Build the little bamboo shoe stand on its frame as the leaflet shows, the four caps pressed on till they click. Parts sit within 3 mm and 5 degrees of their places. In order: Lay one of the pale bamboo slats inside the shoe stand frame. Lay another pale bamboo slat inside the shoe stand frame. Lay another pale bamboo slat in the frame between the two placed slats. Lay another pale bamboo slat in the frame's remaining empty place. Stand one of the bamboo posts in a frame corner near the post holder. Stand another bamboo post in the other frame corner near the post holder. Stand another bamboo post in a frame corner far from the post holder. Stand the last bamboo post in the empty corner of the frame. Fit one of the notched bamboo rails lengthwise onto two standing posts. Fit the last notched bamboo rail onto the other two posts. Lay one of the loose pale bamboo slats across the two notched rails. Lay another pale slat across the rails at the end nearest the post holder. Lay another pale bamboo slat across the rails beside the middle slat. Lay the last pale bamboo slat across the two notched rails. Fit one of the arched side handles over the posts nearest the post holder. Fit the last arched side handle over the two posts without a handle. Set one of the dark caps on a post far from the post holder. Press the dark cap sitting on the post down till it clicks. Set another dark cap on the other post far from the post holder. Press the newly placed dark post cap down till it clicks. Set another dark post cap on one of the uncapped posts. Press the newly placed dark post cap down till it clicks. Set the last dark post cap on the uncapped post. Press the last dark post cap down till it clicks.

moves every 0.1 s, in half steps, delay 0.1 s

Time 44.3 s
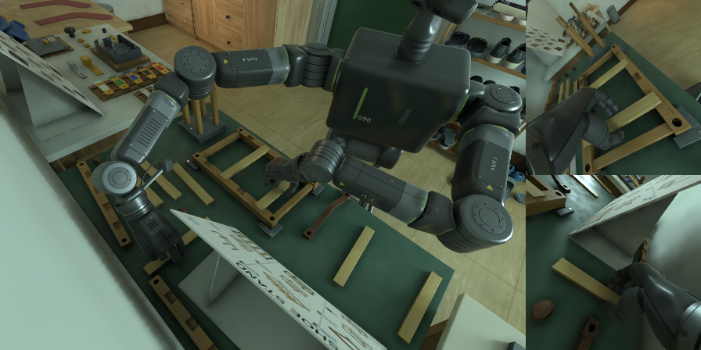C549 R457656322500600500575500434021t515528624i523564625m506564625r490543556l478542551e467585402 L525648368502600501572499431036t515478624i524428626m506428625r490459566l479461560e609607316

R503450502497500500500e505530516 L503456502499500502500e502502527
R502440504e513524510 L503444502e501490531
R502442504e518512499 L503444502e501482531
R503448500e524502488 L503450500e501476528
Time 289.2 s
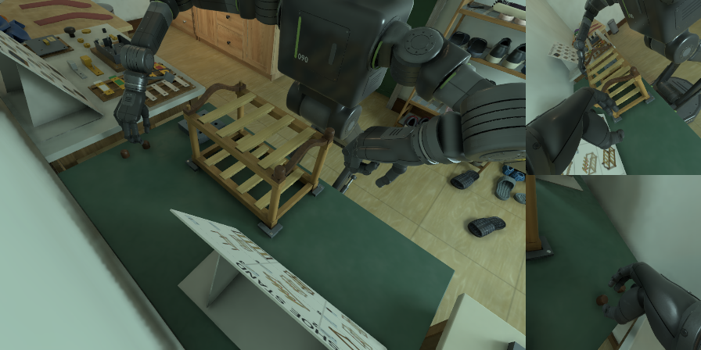C549 R416648414500600500476500403035t515522624i523572625m506572625r490540566l478539559e438571507 L557591332506600506570500429036t515479624i524428626m507428625r490460566l479461560e636574329

R499532503
R499528503
R498522501t500502500i500499500m500497500
R500514500t500504500i500496500m500495500
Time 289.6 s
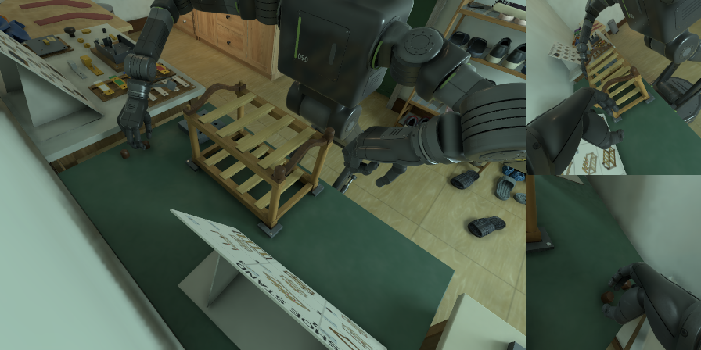C549 R416653414500600500476500403034t515522624i523572625m506571625r490540566l478539559e437573506 L557591332506600506570500429036t515479624i524428626m507428625r490460566l479461560e636574329

Rm500495500
Rt500503500i500496500m500495500
R501500502t500503500i500496500m500495500
Rt500503500m500495500
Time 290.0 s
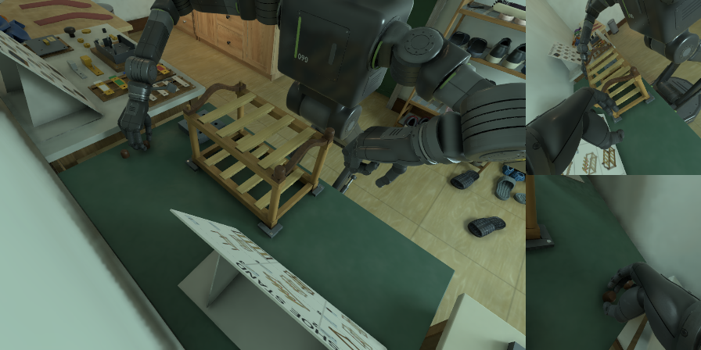C549 R416654414500600500476500403024t515526624i523567625m506564625r490540566l478539559e437573506 L557591332506600506570500429036t515479624i524428626m507428625r490460566l479461560e636574329

Rt500503500i500496500m500495500
R500498500t499503500i500496500m500495500
Rt499499500m500500499
Ri500496500m500501499
